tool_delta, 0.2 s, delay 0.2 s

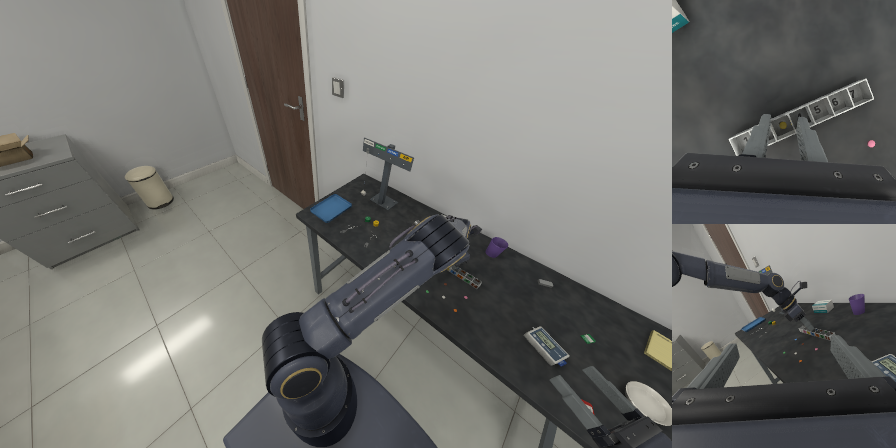R 480 535 96, -23 7 97, 93 31 20, 110. L 441 712 502, 33 94 10, 28 0 -96, 31. Camera 748, 0 71 71, 100 0 0

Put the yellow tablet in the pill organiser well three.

R500500500500500500500 L506499453500500501563
